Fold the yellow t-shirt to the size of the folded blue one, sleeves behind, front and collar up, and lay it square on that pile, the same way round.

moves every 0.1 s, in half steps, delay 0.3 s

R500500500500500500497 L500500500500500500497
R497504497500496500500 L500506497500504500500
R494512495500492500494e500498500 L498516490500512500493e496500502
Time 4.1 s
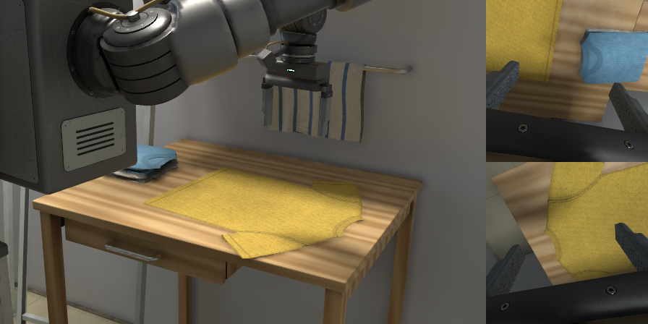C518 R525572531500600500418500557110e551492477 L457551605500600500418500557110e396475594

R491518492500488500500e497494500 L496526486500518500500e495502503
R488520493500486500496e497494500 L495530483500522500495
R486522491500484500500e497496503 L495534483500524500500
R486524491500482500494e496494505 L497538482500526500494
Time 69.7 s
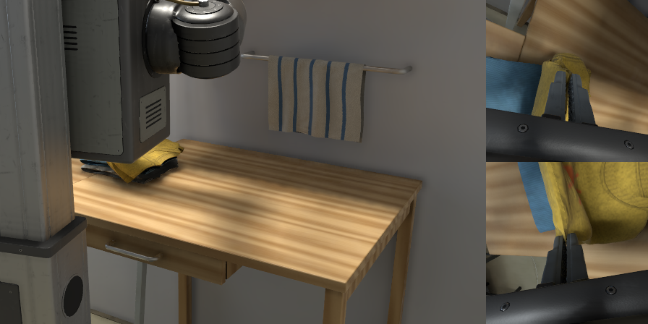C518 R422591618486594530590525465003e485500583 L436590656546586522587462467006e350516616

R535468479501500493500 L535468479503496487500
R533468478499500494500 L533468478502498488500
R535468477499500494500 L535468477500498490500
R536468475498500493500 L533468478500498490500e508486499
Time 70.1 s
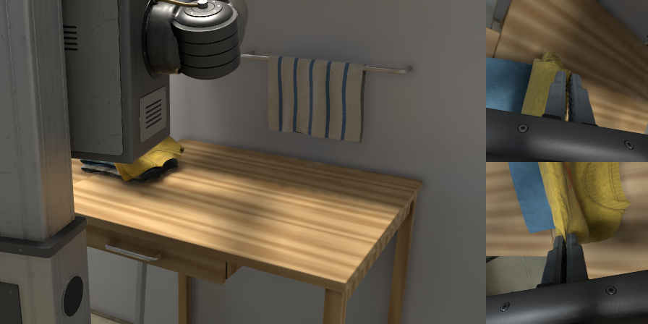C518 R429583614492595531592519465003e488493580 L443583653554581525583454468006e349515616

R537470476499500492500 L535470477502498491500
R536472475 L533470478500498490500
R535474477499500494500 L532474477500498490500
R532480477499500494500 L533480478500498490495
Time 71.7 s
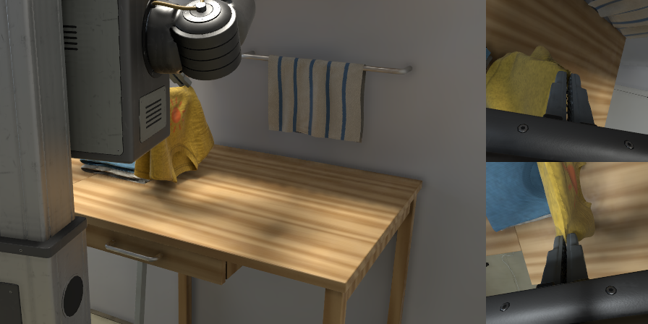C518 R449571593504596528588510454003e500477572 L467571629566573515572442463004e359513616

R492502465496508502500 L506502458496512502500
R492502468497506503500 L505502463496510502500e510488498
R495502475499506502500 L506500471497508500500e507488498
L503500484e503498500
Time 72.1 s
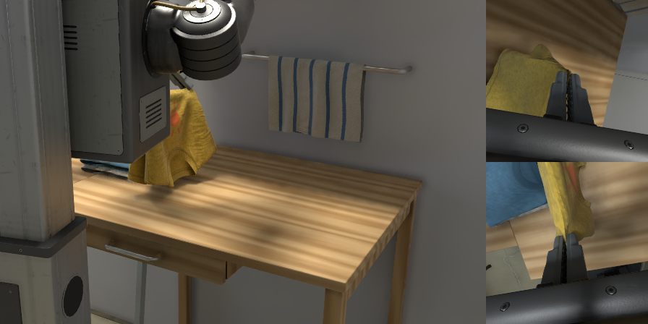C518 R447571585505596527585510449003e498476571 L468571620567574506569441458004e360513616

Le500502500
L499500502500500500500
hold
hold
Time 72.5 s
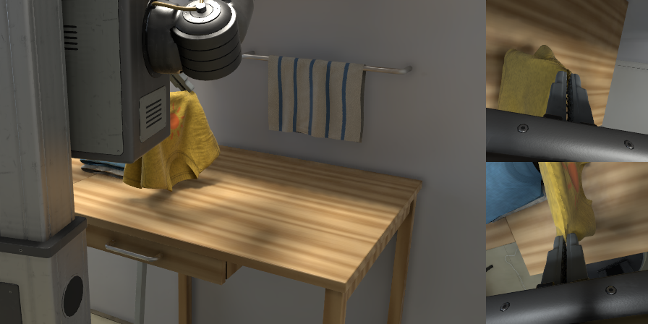C518 R447571581505597526584510446003e496475571 L469571615566575502568441456004e361511616

hold
hold
hold
hold
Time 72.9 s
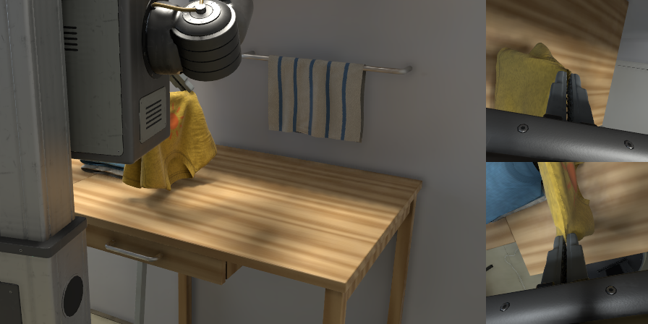C518 R447571581505597526584510446003e496475571 L469571616566575502568441456004e361511616

hold
hold
hold
hold
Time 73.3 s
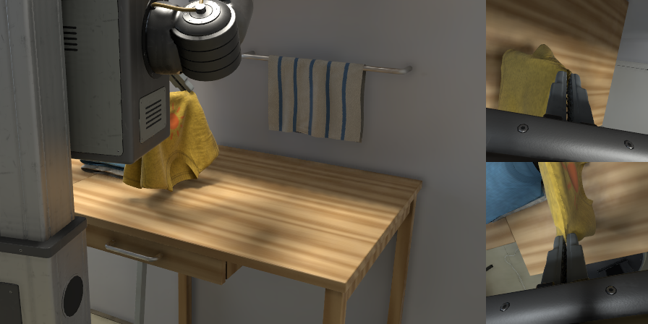C518 R446571581505597526584510446003e496475571 L469571616566575502568441456004e361511616

hold
hold
hold
hold
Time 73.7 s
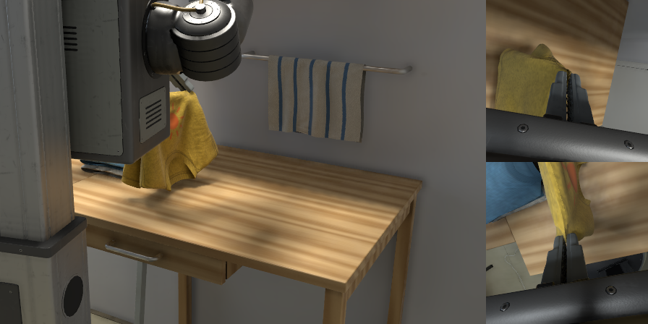C518 R446571581505597526584510446003e496475571 L469571616566575502568441456004e361511616

hold
hold
hold
hold
hold
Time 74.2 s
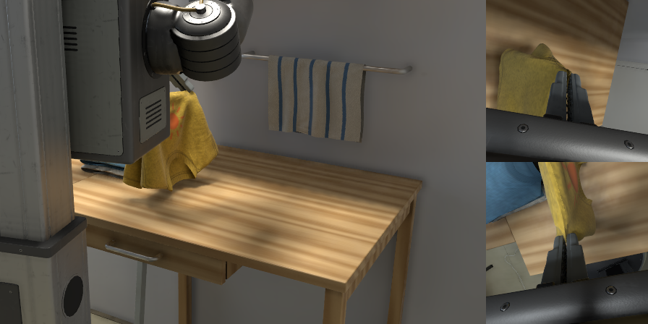C518 R446571581505597526584510446003e496475571 L469571616566575502568441456004e361511616

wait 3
R497500500 L497500500 B500500498
R497500500500498500500 L496500502 B499500496
R496498502 L495500503500498500500 B499500494
R496498502 L493500505 B499500492
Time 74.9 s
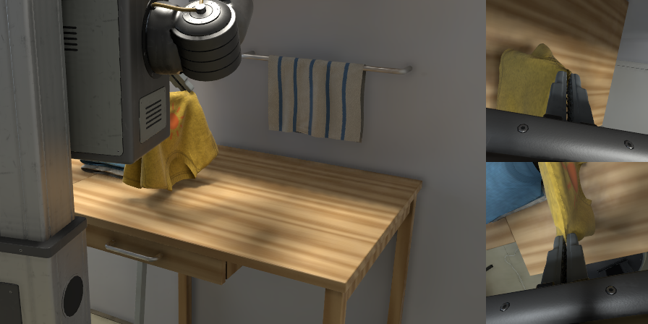C518 R446571581505597526584510446003e496475571 L469571616566575502568441456004e361511616

R493500505500498500500 L492498506500498500500 B499500490
R492500506 L488500508500498500500 B498500488
R489500507500496500500 L484500510500496500500 B498500486
R487500507500496500500 L480500512500494500500 B498500485
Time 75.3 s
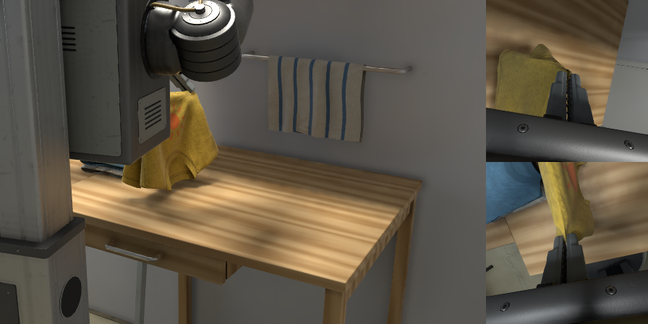C518 R447571580505597526583510446003e497475569 L470571615566575502568441456004e362511616

R484500510500494500500 L479498514500494500500 B498500483
R483498512500494500500 L475500515500494500500 B497500482
R480498512502494501500 L472500519500494500500 B497500480
R477500512502494501500 L470500517500494500500 B497500479
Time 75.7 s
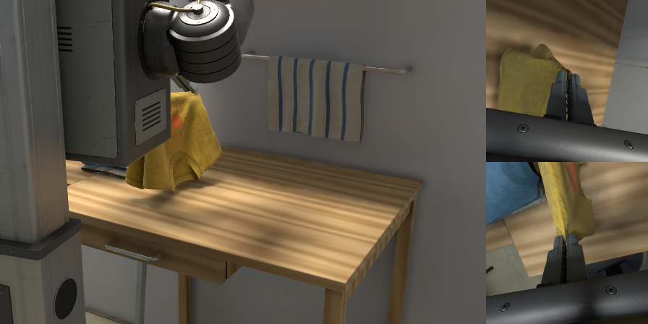C518 R448572580505597525583510445003e498476566 L471571615566575501567441455004e364511618

R476500514500492500500 L466498519500492500500 B497500478
R477500515500492500500 L465498521500492500500 B497500478
R475500515500492500500e479498504 L464498522500492500500 B497500477
R472500516500490500500 L463500524500492500500 B497500476
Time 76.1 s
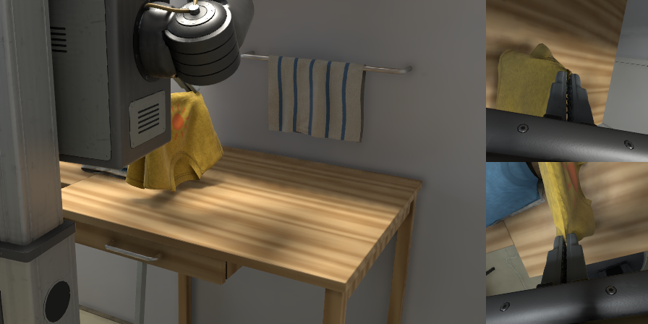C518 R449572580505597526582511444003e500477561 L473571614566575500567441454004e365511620

R472498516500490500500 L460500524500490500500 B496500476
R472498516500490500500 L460500524500490500500 B496500476
R470498517500490500500 L460500524501490498500 B497500476
R469500516500490500500 L460500524500492500500 B497500476
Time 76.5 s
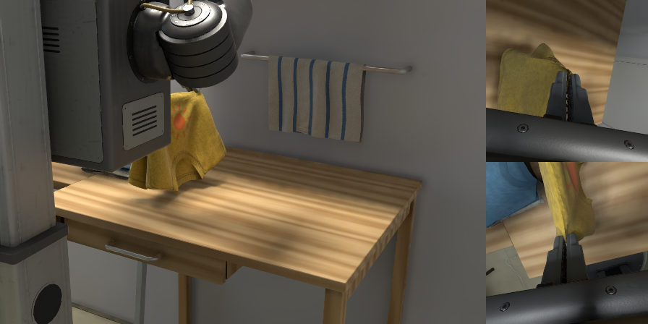C518 R450572580505597525582510444003e500477555 L473571614566575500567441454004e367511623

R470500517502492501500 L460500524500492500500 B497500476
R470500517503492500500 L459500526500490500500 B496500476
R470500514501490498500 L458500523500490500500 B497500478
R470498514500490500500 L458498523500490500500 B497500479
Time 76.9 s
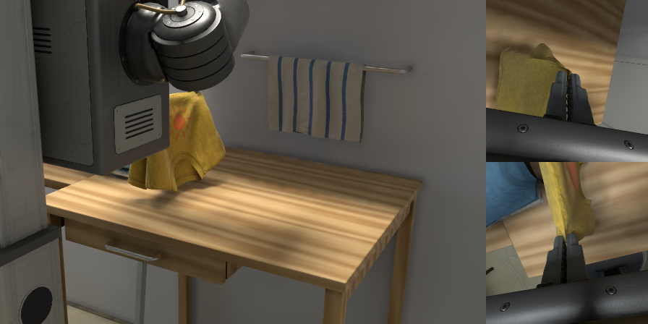C518 R450572580505597525582510444003e500478549 L473571614566575500567441454004e367512625

R472498516500490500500 L461498522500492500500 B497500479
R475500515500492500500 L464500522500492500500e464492497 B497500480
R474500513500492500500 L465500521502492501500e466496498 B497500482
R476500511500492500500 L466500519502492501500e466496498 B498500484
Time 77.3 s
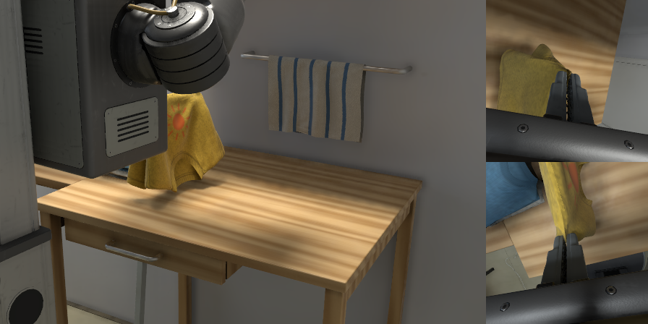C518 R449571580505596526582510444003e498479544 L473571614566575500567441455004e367513627

R476500511500492500500 L468500518500492500500 B498500485
R478500511500494500500 L470500517500494500500 B498500486
R481500510500494500500 L473500514500494500500 B498500488
R484498507 L476500511500494500500 B499500491
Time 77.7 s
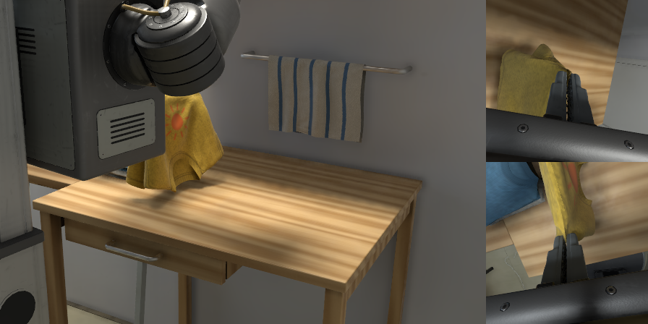C518 R449571580505596526583510445003e496480540 L472571614566575501567442455004e367512628

R485498506500496500500 L480498509 B499500493
R488500506500496500500 L482500509500496500500 B499500494
R491500505500496500500 L487500507 B499500496
R492500504 L489500504500498500500
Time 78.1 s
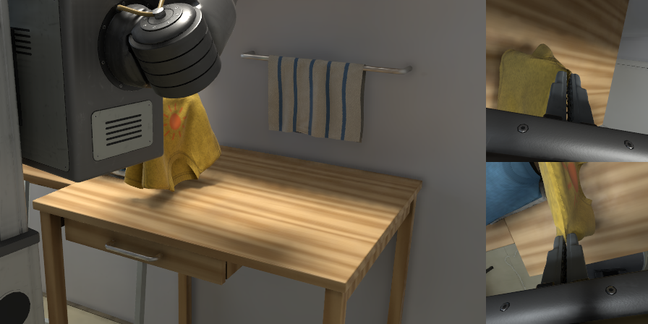C518 R447571580505597526583510445003e495480538 L470571615566575502568442456004e365512629

R493500502500498500500 L490498502500498500500
R494500501 L492498504
L495500503
hold
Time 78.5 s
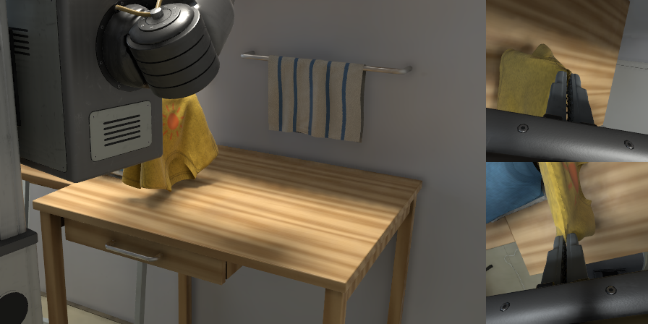C518 R446571581505597526584510446003e493481537 L469571615566575502568442456004e364513629

hold
hold
hold
hold
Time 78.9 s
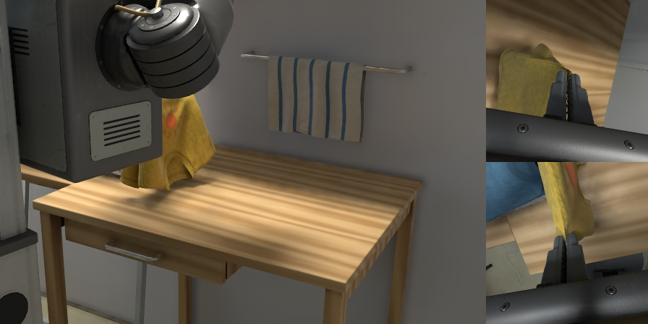C518 R446572581504597526584510447003e493481537 L467571616566575503569442457004e362513629

hold
hold
hold
hold
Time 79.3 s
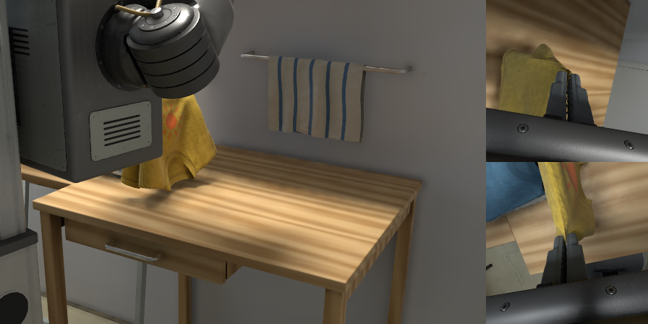C518 R446571581504597526584510447003e493481537 L467571616566575503569442457004e362513629

hold
hold
hold
hold
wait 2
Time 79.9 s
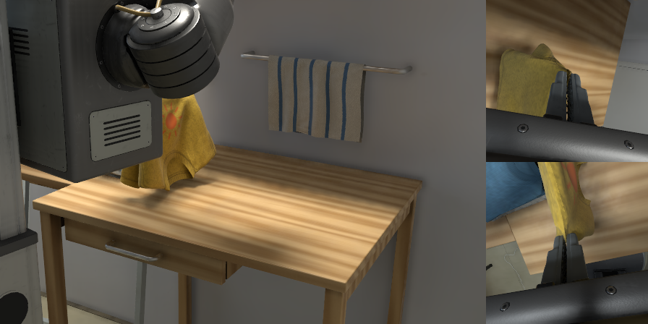C518 R446571581504597526584510447003e493481537 L467571616566575503569442457004e362513629

R505504494 L505504494500502503500
R512508489497500500500 L513508487
R517510485 L518510484499502504500
R518512484497502500500 L520512482501504506500
R517512483497502500500 L520512482501504506500
R517514483496502499500 L520514482501504506500
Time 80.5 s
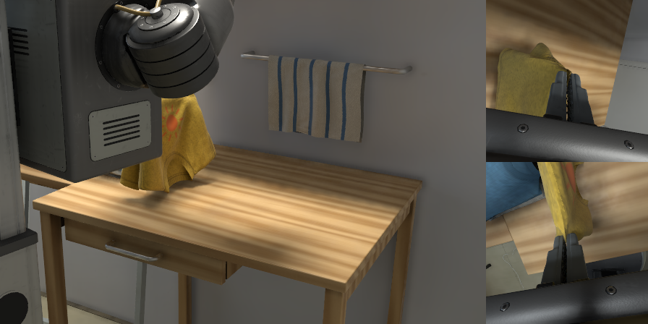C518 R447573580504597525584510447003e494481537 L469573614565576502569443456004e365513629

R518514481 L521516481499504507500
R519516480497500500500 L520516478499504507500
R521518481497502500500 L522516479499504507500
R521520481496502499500 L522518479501504506500
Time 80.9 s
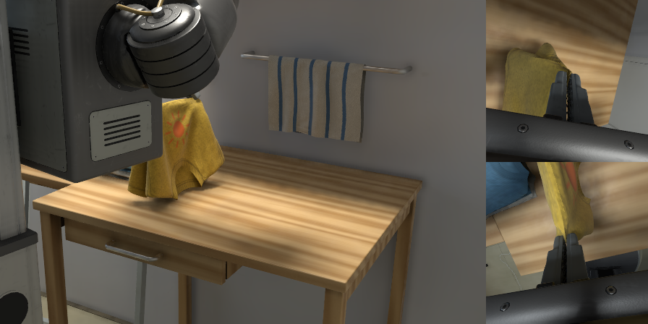C518 R451576576505597522583508446003e498483537 L473575611561579500570446454004e372512630

R522520479496500499500 L523520478499504507500
R522520479496500502500 L523522478499504507500
R523524478496502502500 L525524476501504508500
R525526476496502502500 L526526475501504508500
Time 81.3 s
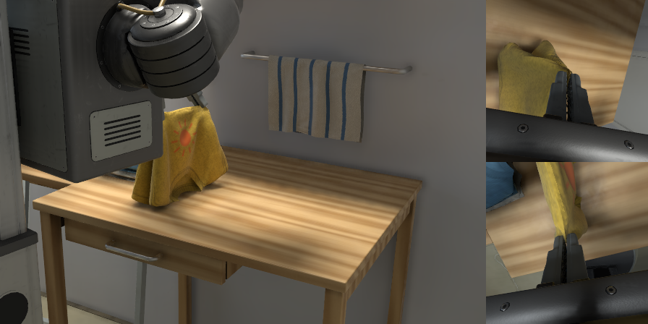C518 R455579572505598520583507445003e502485537 L478579606557582498572449452004e381513629

R525528476 L526528475500504510500
R523530475496500502500 L525530476500504510500e554498487
R525530476494500501500 L525530476502504510500e555502486
R526532475494502501500 L529530474502504510500e557506484
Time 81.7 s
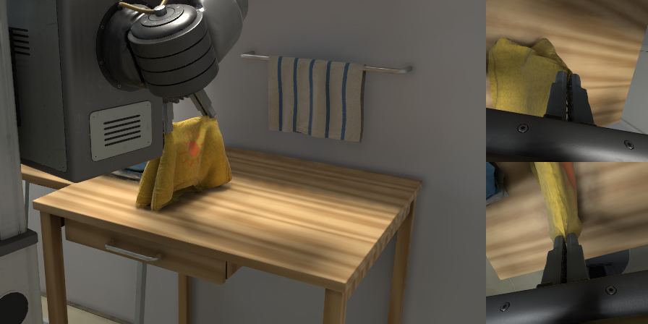C518 R460585567504598518583507444003e507488536 L483585601551586496573454450004e391514628

R527532476 L529532474500504510500e555510483
R527530476496500502500 L527530476500504510500
R527532476496500502500 L526530475500502510500
R526532477496500502500 L527532476500502510500
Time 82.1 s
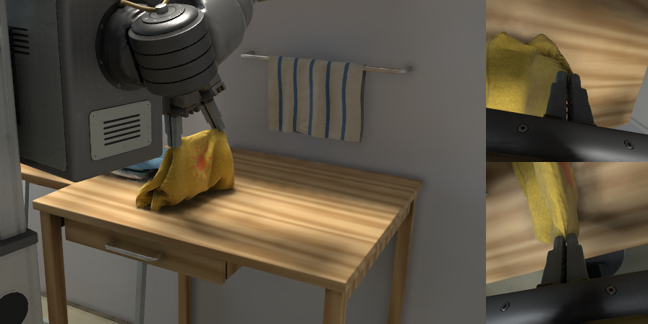C518 R465591562503599515582506443003e513493536 L489591596545589495575460448004e402514625

R526532477497500503500 L526532477502502510500
R526530477497500503500e530520488 L526532477502502510500
R526530477497500503500 L526530477501502511500
R526530477497500503500 L526530477500502510500
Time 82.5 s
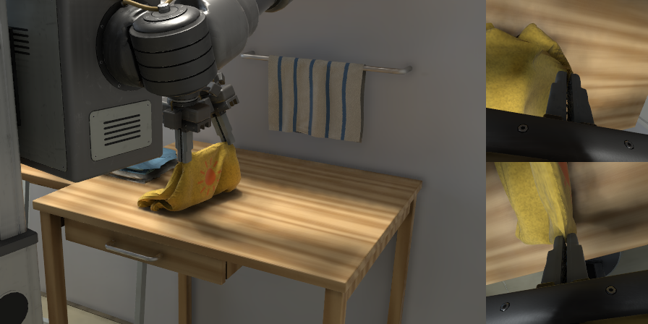C518 R471598557502599512582505443003e520498535 L495598591538592494577465447004e414517621

R526532477497500503500 L525530479500502510500
R525530479497500503500 L524530481500502510500
R524528481 L525528482502502510500
R525528482497500503500 L526528480502502510500
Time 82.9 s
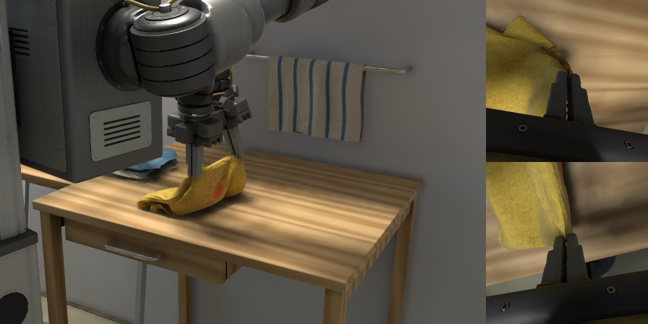C518 R477605553499599510582507444003e526503532 L500605587531595494579471446004e424520615

R525528482 L525526482501500508500
R524526483499500504500 L522526482500500510500
R521524484499500504500 L521524484501500511500
R523524485499500504500 L521524484502502510500
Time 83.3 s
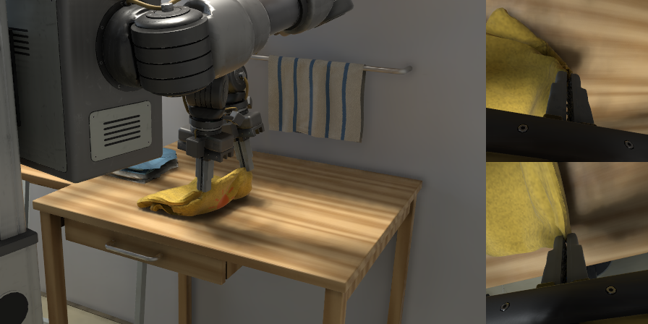C518 R482611549497600508582507443003e533509529 L506611582524597494580477444004e434523608

R523522485499500504500 L521522486501502508500
R520522485501500506500 L521522486501500508500
R519520487501500506500 L519520487501500508500
R519520487499500504500e525516476 L519520487501500508500
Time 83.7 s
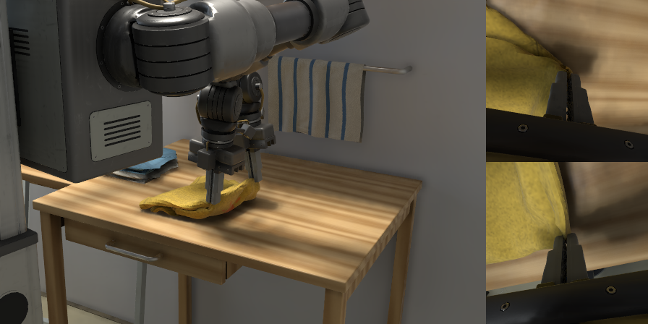C518 R487616545494599508582510444003e540515524 L510616579516599495581483444004e443526600

R517518488499500504500e519512480 L517520488501500508500
R514516489 L514516489501502508500
R509510492500500503500 L509510492
hold
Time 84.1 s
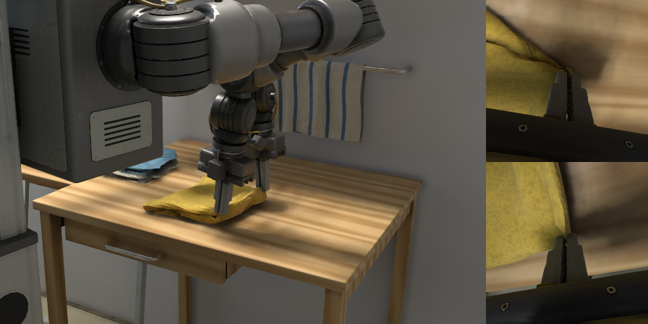C518 R491621542490599508582513444003e546519519 L514621576510599495582489444004e450529591

R500500500
R499500502
hold
hold
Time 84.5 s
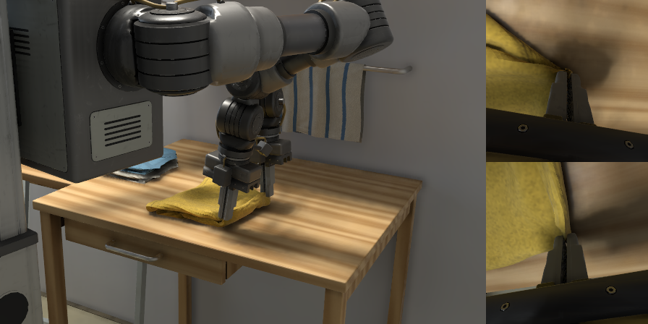C518 R493623541488599508581514444003e549521516 L516623575507600495582491443004e454531584

hold
R500500500500500500510 L500500500500500500510
R500498500500500500507 L499498502500500500506
R500496500500500500517 L500498500500500500516
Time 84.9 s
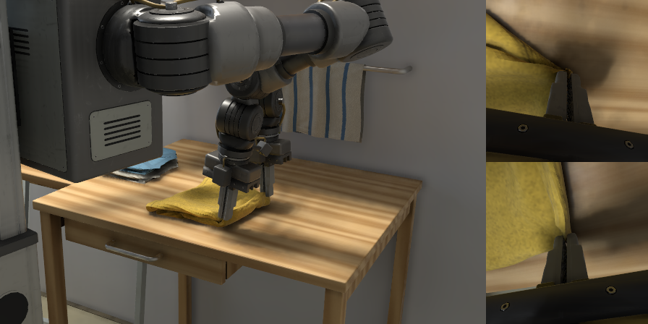C518 R493623541488599508582514444003e549521516 L516623575507600495582491443004e454531585

L500496500
R500498500500500500520 L500496500500500500519
R500496500 L500496500
R497494500 L497496500
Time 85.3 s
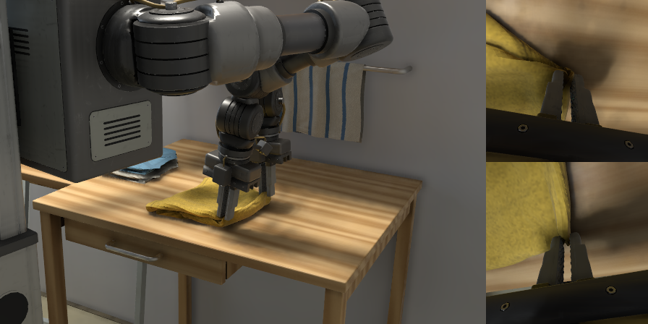C518 R493622541488599508582514444010e549521515 L516622575507600495582491443009e454531585

R491492505 L491492505
R482488509500500497500 L483486512502500501500
R476482514498500496500 L476482517
R470480517 L472480519
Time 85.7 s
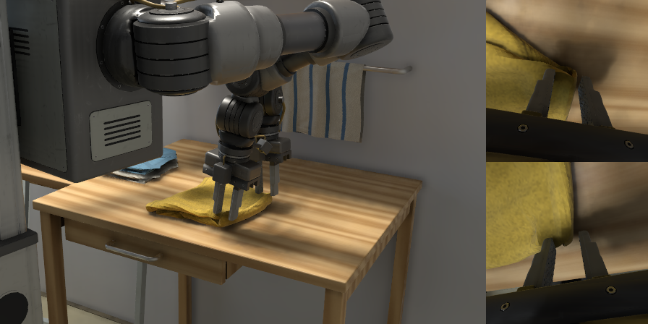C518 R492621541488599508582514444029e549520515 L516622575507600495582491443030e454530585

R469478519497500497503 L470478522500500503500
R466478519497500497500 L468478523500500503503
R465478521498500496500 L465478523500500503500
R461480522498500496500 L461480525502500504500
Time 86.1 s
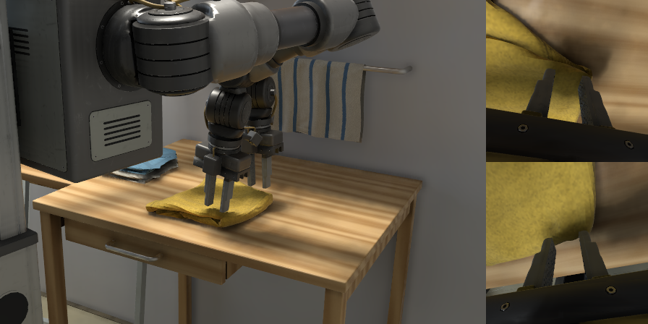C518 R487618544490599507582512444029e544517521 L511618579507600496582492443030e450527591

R458484523498500496500 L459484528
R457486524498500496500 L459486528503500503500e469478534
R459492526495500496500 L459490528
R457496524495500496500e447490534 L459496528502500504500
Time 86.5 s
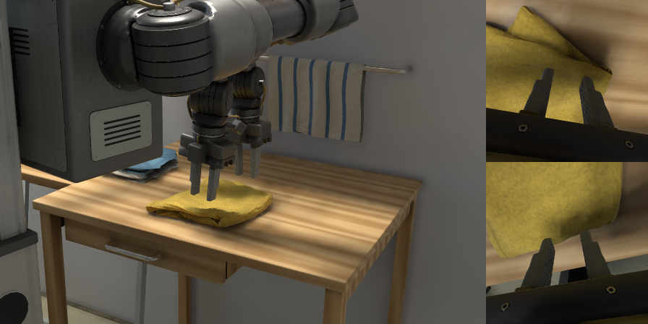C518 R480613549493600505582509444032e536513528 L503613584504600497582495443033e445523597

R458500523498500496503 L460502527
R461502522498500496500 L461502525500500503503
R462506521498500496500 L464504525
R465508521 L465508523503500503500
